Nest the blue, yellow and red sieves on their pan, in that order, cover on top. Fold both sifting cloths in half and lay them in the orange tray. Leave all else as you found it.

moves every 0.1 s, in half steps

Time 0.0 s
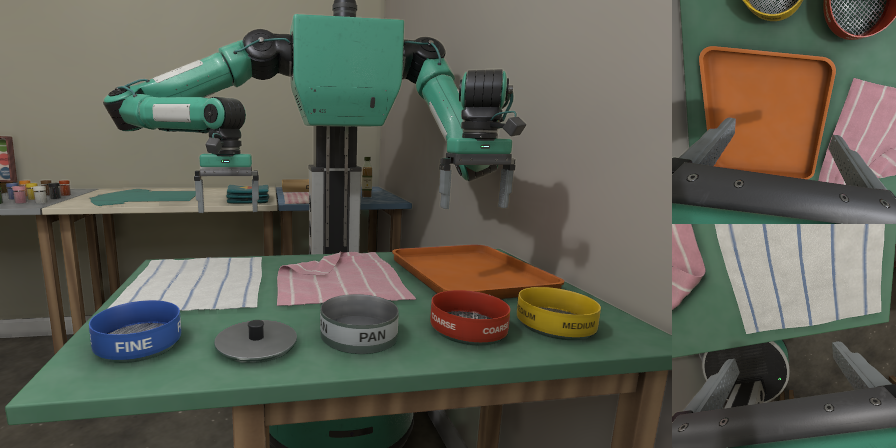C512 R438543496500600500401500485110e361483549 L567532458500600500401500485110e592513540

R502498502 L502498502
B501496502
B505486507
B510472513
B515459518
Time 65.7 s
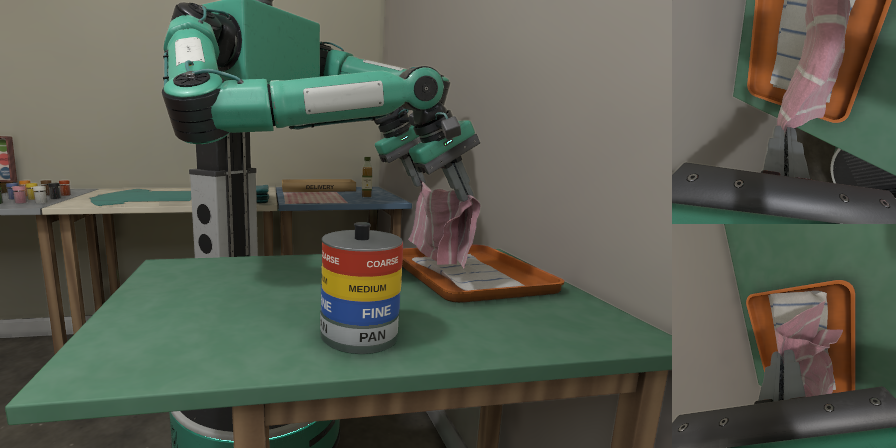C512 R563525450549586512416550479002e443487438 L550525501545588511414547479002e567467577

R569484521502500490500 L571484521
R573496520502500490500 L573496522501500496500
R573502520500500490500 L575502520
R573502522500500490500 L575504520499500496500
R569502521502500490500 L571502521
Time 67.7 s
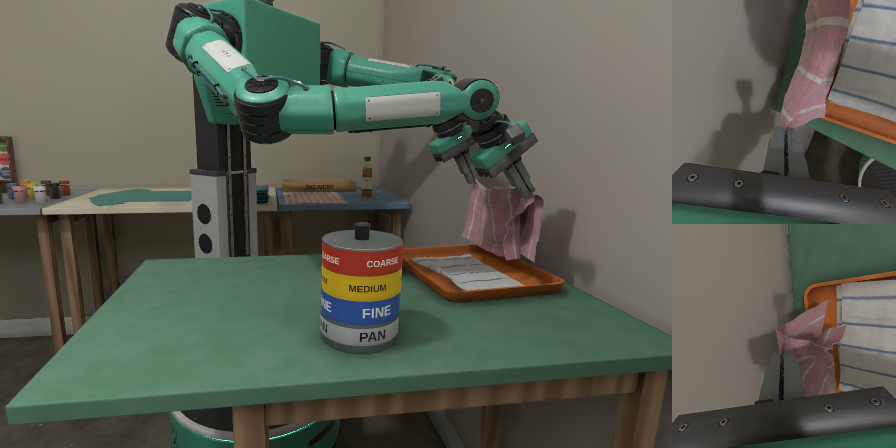C512 R594525458560579515424562481002e467488451 L581525509549587512416550479002e575462592

hold
hold
hold
hold
hold
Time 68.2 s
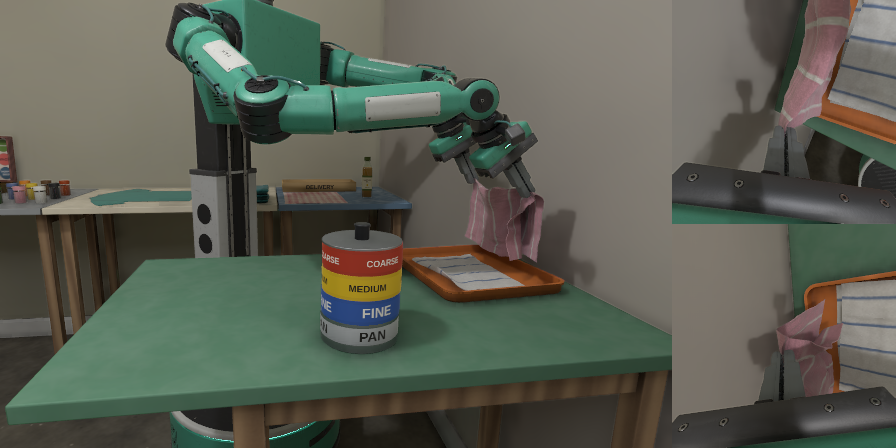C512 R594525458560579515424562481002e467487451 L581525509549587512416550479002e575462592

hold
hold
hold
hold
hold
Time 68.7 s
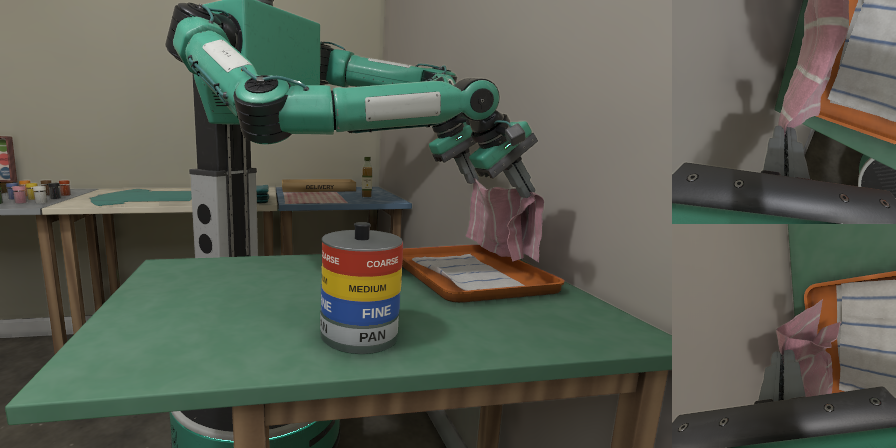C512 R594525458560579515424562481002e467487451 L581525509549587512416550479002e575462592

hold
hold
hold
hold
R503502497499500504500 L502492498
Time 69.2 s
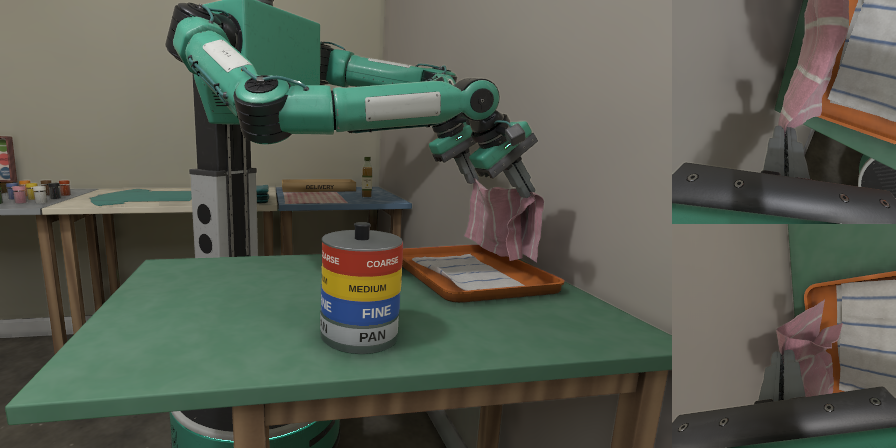C512 R594525458560579515424562481002e467487451 L581525509549587512416550479002e575462592

R508506493498500508500 L505488495
R510506492498500510500 L508486493
R508506491497500512500 L509486494
R508504491498500510500 L509484494
R508504491496500509500 L508484493
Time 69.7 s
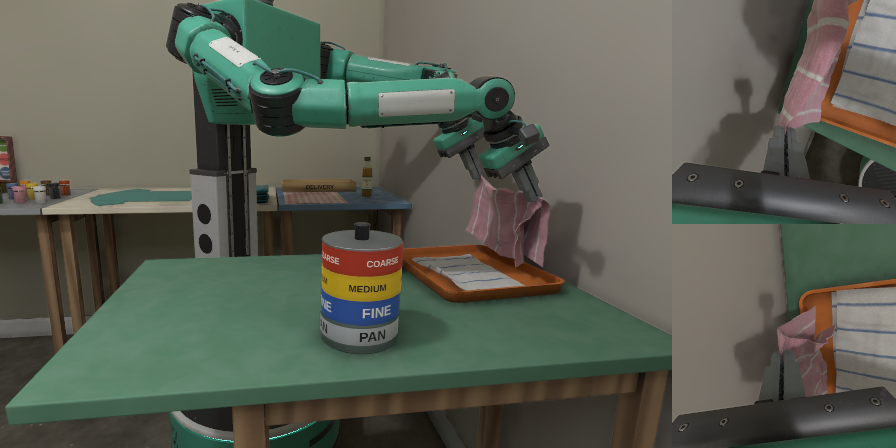C512 R596527456552584513418554480002e474484454 L584522507549587512416550479002e575460591

R508506490496500511500 L508486493
R508506491497500512500 L508486493
R506504493498502510500 L508486493
R503502495496502507500 L505488495
R501498496497500503500
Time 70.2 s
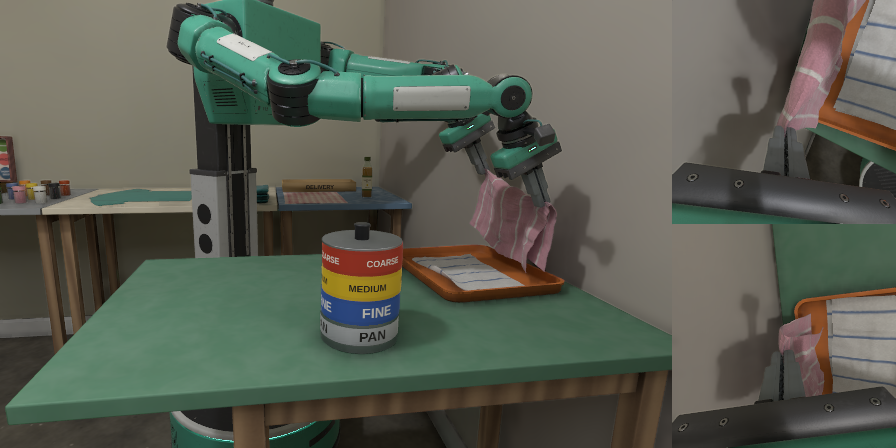C512 R599529453545589511414546479002e480479458 L586519504549587512416550479002e575459589

hold
hold
R498498502
hold
hold
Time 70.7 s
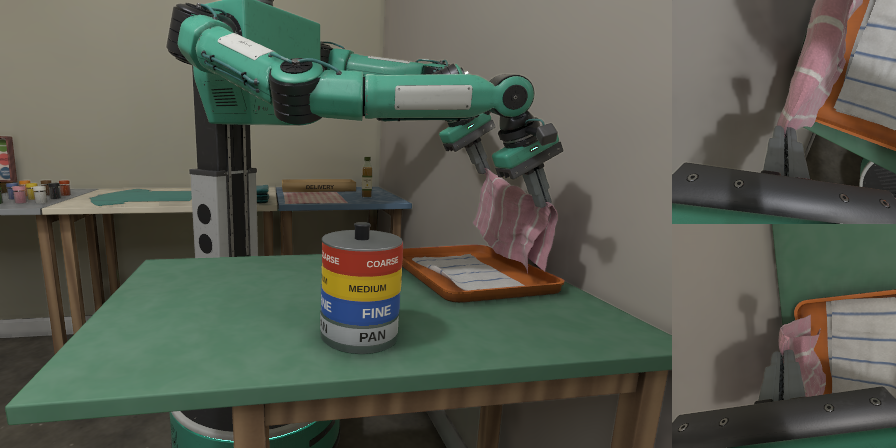C512 R599529453544589511414546478002e481479458 L586519504549587512416550479002e575459589

hold
hold
hold
hold
hold
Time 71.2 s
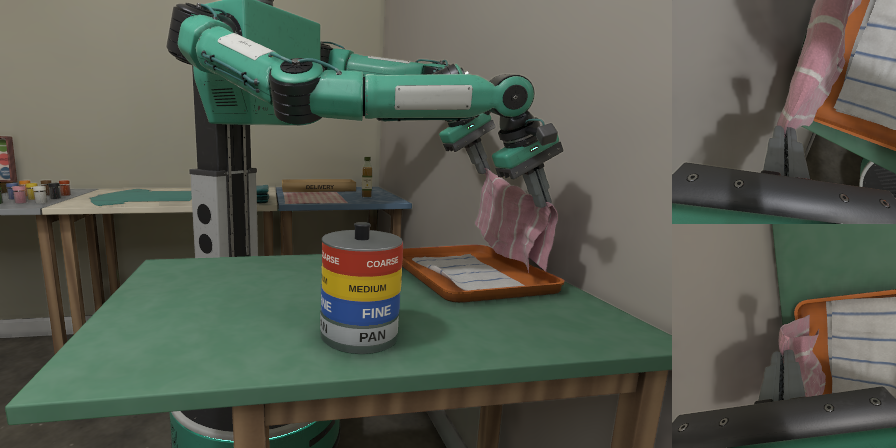C512 R599529453544589511414546478002e481479458 L586519504549587512416550479002e575459589

R490512498 L494516501
R483524494 L490536498500500502500
R475532493 L484550497
R470530496 L478554497500500502500
R460528498 L469554502500500502500e489528494
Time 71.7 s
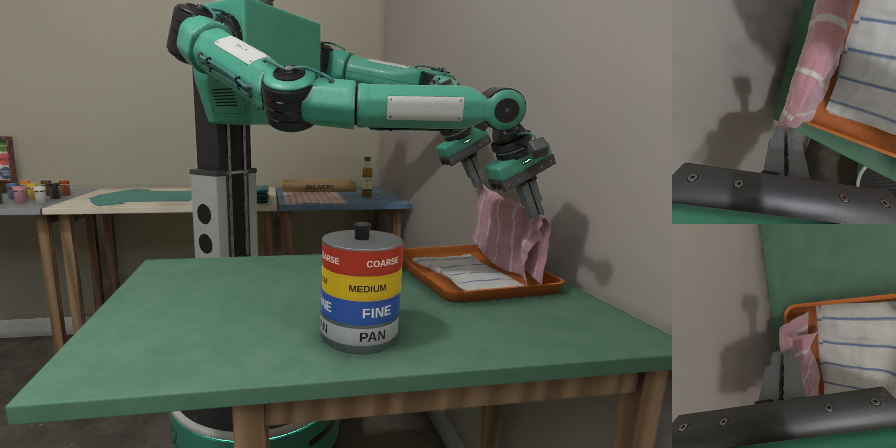C512 R595536451544589511414546478002e477483456 L583529504547587512415549479002e573464588

R453524498 L462550504e489526494
R451522500 L455544501498500502500e486528487
R449524499 L447544499
R449524499502500498500e458530487 L445540499500500502500
R451524500 L441538498
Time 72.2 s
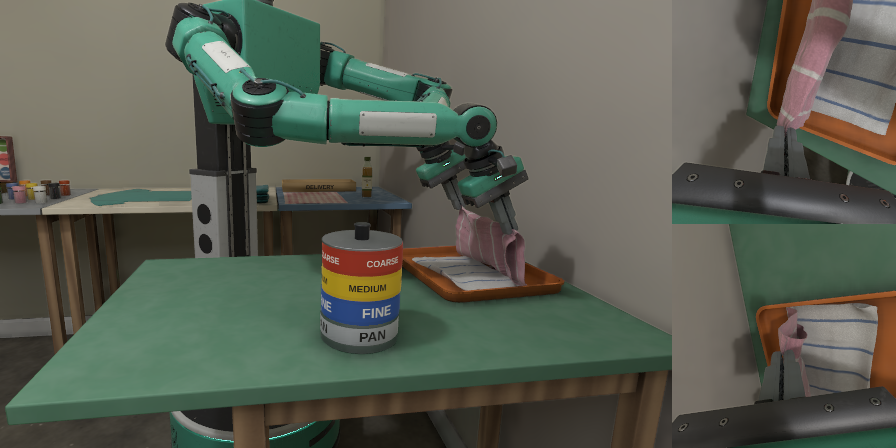C512 R582542450545589511414546479002e464490450 L572541503546588511414547479002e570472585

R451528500 L442536496
R453530498 L446538497
R453536498 L448540495500500502500
R453538498 L450544495
R453542498 L452546496
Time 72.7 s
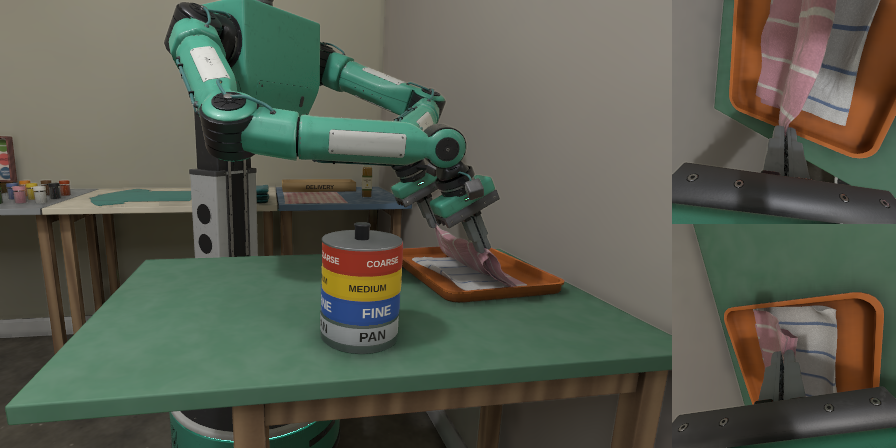C512 R570552449545588511414547479002e451495447 L557552501545589511414546479002e564480580

R455544499 L454548496498500502500
R462542498 L460546496e477524483
R469540500 L470542498500500502500
R475534501 L476536497
R481528502 L482530500500500502500
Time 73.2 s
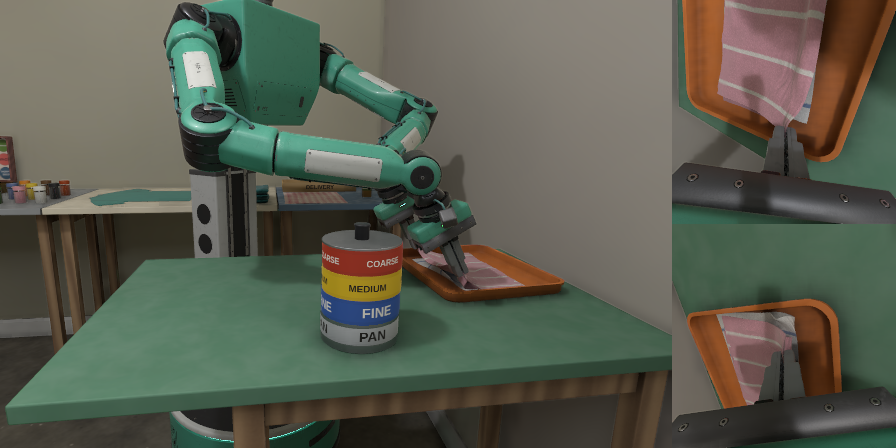C512 R561563448545588511414547479002e443500446 L548564500543589511413545478002e558487576

R489514502 L490518500
R496504501
hold
hold
R499498504500500500520 L499498504500500500520
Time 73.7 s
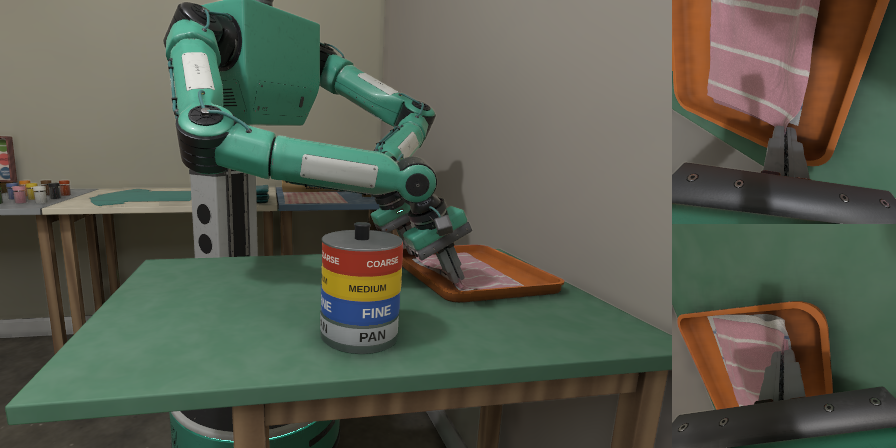C512 R559566448545588511414547479002e442501446 L547567499543590511413544478002e556488576

hold
hold
hold
R498494502 L498494502
R488478499 L488478499
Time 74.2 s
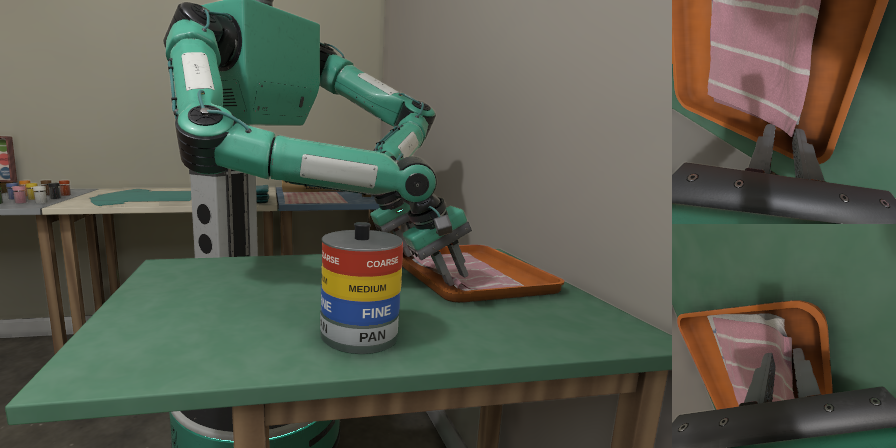C512 R559565448545588511414547479022e442501446 L546566500543590511413544478022e556488576

R476460497498500500503 L476460497500500500503
R467442493 L466444495
R460432494500500498514 L459434491500500500515
R451424492 L451424490e497470475
R445422490500500500516 L445422490500500500516e494468470
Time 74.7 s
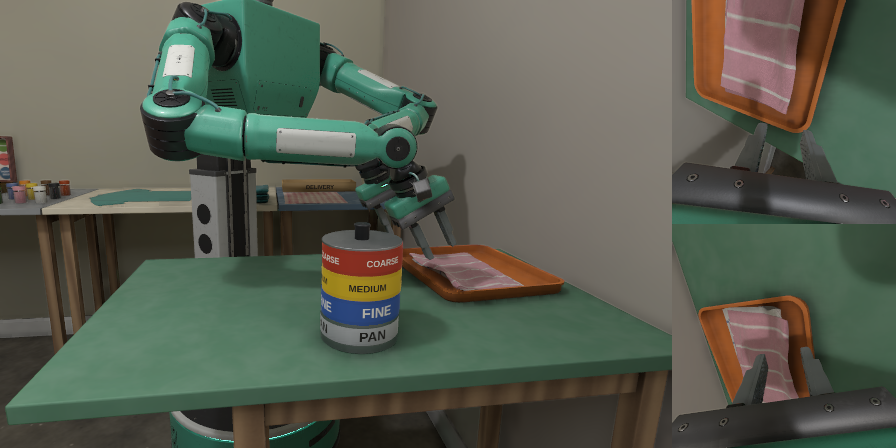C512 R548549445546588511415547479050e431495439 L536550497543590510413544479050e556483572

R445422488 L443424488
R449426489500500500510 L445428488500500502510
R457438493 L455438492e491464467
R462450494502498502505 L464450494500500500504e495452468
R474464497 L474464497e495460474
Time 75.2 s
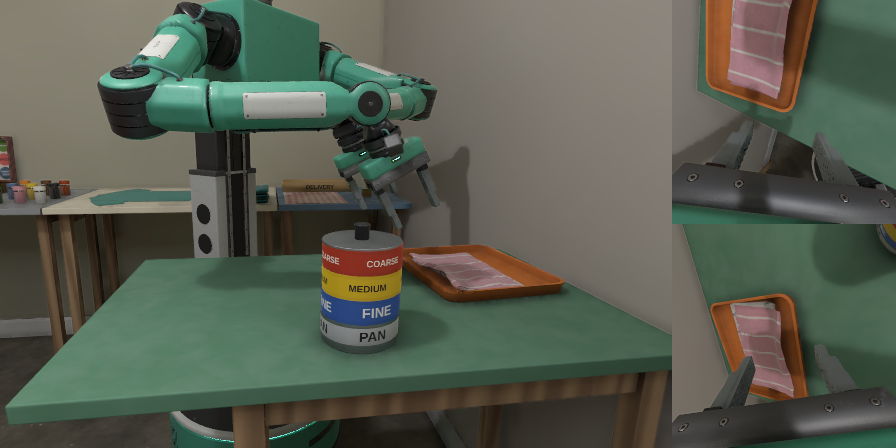C512 R536533442545588511414547478070e419486433 L524534494543590510413544479070e555474564

R482474498500500500500 L482476498e496470481
R491488502 L491488502e498482489
hold
hold
L500498502
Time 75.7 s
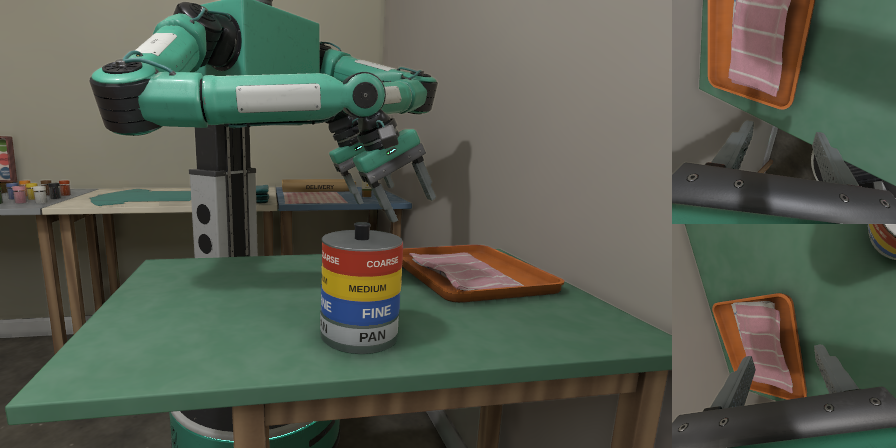C512 R535531442546588511414547479070e416485432 L522532494543590510413544479070e554470562

hold
hold
hold
hold
hold
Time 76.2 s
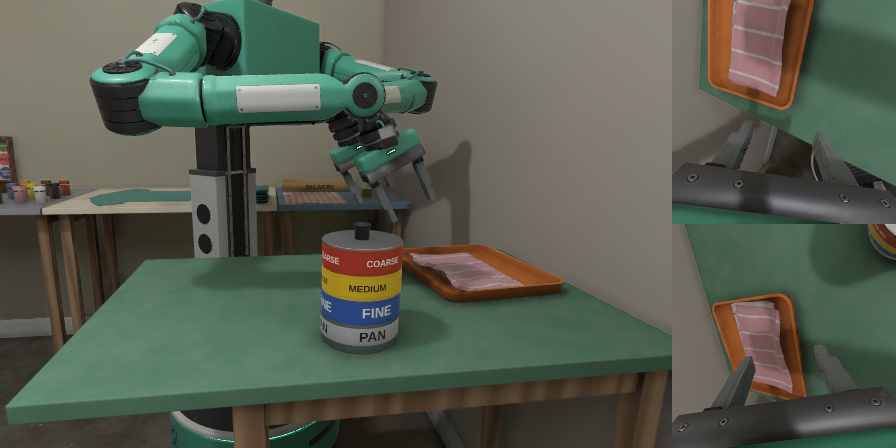C512 R535531442546588511414547479070e416485432 L522532494543590510413544479070e554470561

done
